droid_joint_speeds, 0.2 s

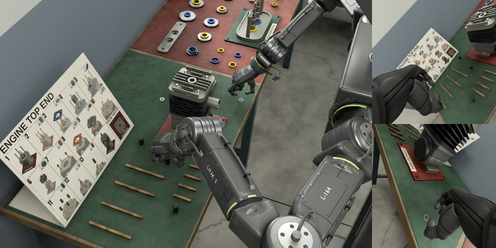R joints 80 70 -123 116 28 -25 54, 426 -256 824, 0 0 -100, 86 50 0, 15, tips 14 20 91, 14 59 91, 5 37 62, -8 34 56, -18 33 51. L joints 121 82 -117 128 76 -59 35, 454 289 1072, 0 0 -100, -97 26 0, 11, tips 14 -23 91, 14 -56 92, 5 -36 62, -8 -34 55, -18 -33 50. Torso joints 756. Base. Camera 150 930 1954, 26 -63 -73, -92 -38 1

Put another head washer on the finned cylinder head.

[-0.23, -0.06, 0.10, -0.15, -0.24, 0.09, 0.17, 0.81, 0.000, 0.000, 0.000, 0.000, 0.000, 0.000, 0.000, 0.000, 0.000, 0.000, 0.000, 0.000, 0.000, 0.000, 0.000, 0.00, 0.00, 0.00, 0.00, 0.00, 0.00, 0.00, 0.87, 0.000, 0.000, 0.000, 0.000, 0.000, 0.000, 0.000, 0.000, 0.000, 0.000, 0.000, 0.000, 0.000, 0.000, 0.000, 0.000, 0.000, 0.000, 0.00]
